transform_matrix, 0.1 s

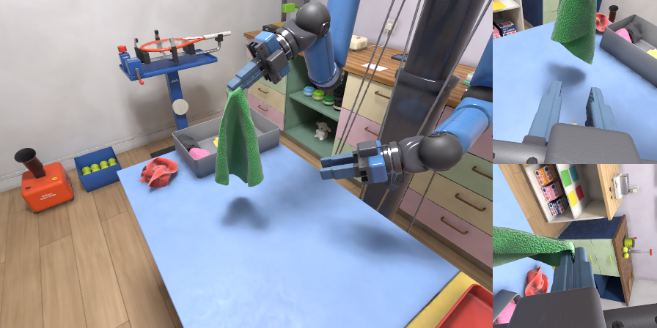R 561 -83 381, 88 -8 -47, 46 -13 88, 2. L 426 89 201, 60 -71 -37, -76 -65 0, 30. Base. Camera 850 402 607, -42 -66 -62, -83 56 -3
right matrix: 0.133 0.461 0.877 0.561 0.988 -0.130 -0.081 -0.083 0.077 0.878 -0.473 0.381; gripper: 0.002
left matrix: 0.241 -0.760 0.604 0.426 -0.279 -0.650 -0.706 0.089 0.930 0.001 -0.369 0.201; gripper: 0.030
base: 0.000 0.000 0.000

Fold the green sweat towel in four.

right matrix: 0.205 0.447 0.871 0.569 0.976 -0.164 -0.145 -0.074 0.078 0.879 -0.470 0.381; gripper: 0.000
left matrix: 0.281 -0.714 0.641 0.437 -0.283 -0.700 -0.655 0.087 0.917 0.003 -0.399 0.197
